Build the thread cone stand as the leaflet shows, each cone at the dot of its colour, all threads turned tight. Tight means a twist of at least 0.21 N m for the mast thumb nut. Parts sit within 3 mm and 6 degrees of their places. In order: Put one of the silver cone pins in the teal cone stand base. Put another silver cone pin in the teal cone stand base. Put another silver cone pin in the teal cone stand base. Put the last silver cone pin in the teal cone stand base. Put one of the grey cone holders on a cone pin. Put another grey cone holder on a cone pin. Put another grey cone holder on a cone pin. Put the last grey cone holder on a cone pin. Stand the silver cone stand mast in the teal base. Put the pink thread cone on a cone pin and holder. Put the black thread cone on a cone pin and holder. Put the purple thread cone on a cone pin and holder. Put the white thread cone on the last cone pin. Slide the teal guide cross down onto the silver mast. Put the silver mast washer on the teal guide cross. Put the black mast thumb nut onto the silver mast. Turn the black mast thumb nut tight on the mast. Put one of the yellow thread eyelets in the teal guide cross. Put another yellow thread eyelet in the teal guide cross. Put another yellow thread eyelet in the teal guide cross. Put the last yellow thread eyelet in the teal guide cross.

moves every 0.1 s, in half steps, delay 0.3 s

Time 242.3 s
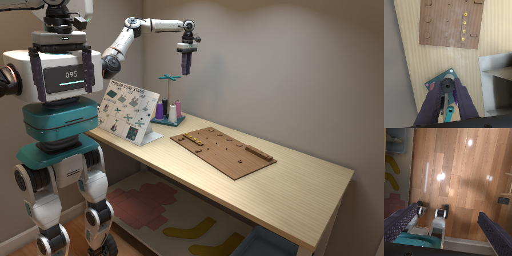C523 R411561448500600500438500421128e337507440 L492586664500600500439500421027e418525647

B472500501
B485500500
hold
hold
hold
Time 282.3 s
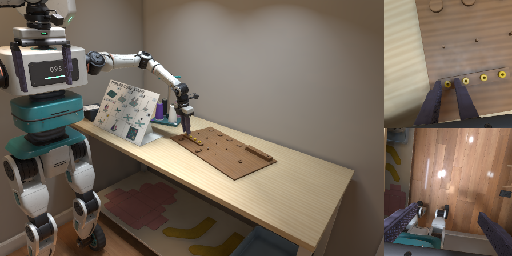C523 R391561465500600500439500421128e317506456 L501664626517598512560500420027e433569657

L500510500
L500508500
L500506500
hold
L500502500500500500473
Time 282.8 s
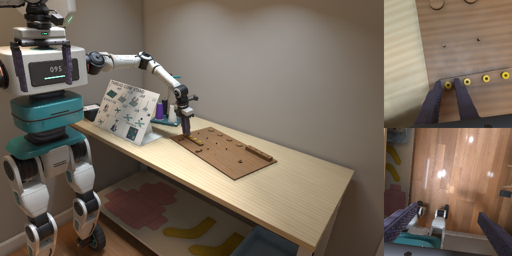C523 R391561465500600500439500421128e317506456 L501666626516598513561500420027e434570657

hold
hold
hold
hold
hold
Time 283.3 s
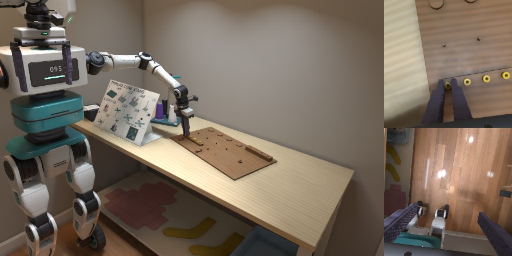C523 R391561465500600500439500421128e317506456 L501667626517598513561500420014e434570656

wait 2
L500476500
L500446502
L498418510
L494402520
L490398538500498500500
L486400556500494500500e458462528
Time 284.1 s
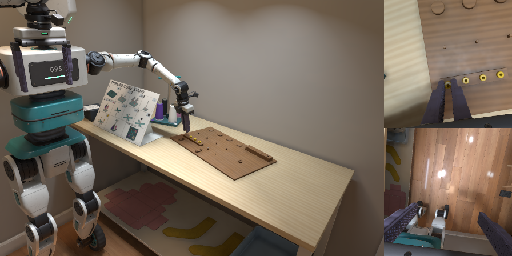C523 R391561465500600500439500421128e317506456 L501659626517598513560500420014e433568658

L481410574500490502500
L477422586500490502500
L477430592500490500500
L477432594500490500500
L475432596500490502500
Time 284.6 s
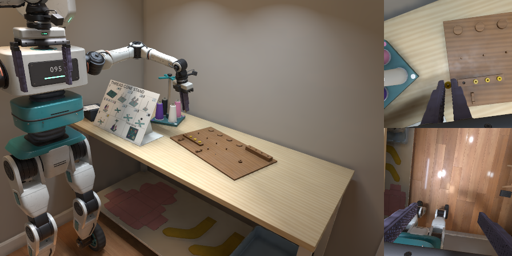C523 R391561465500600500439500421128e317507456 L497632641516598513565500424014e422557665

L475432596500490500500
L477432596500490500500e464486510
L477432596502490500500e476490506
L477432596502490500500e482486502
L475434594502490500500e488486500
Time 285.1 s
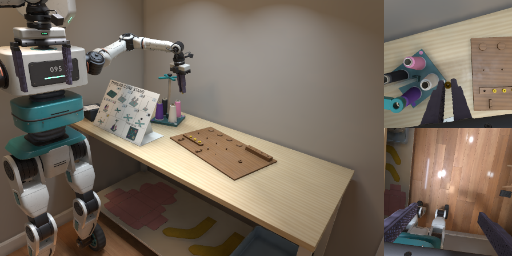C523 R391561465500600500439500421128e317507456 L491612668515598514571499430014e407548670

L477438588502492500500e498488498
L479448578502492500500
L486480554
L494510530502496500500
L498514512
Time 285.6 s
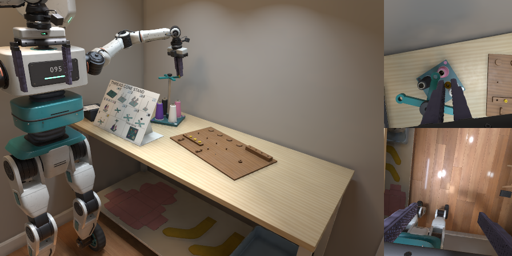C523 R391561465500600500439500421128e317507456 L484594693514598515577499436014e403545671

hold
L500500500
hold
hold
L502504498500500502500
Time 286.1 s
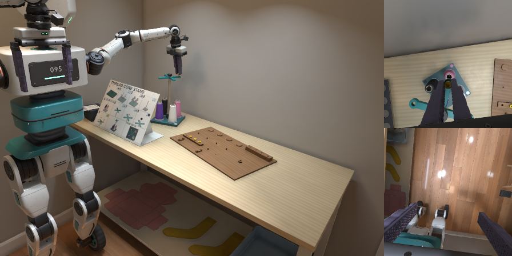C523 R391561465500600500439500421128e317507456 L483594699514598517579500438014e402545671

L502506498
L502508498
L500510500
L500510500
L500508500
hold
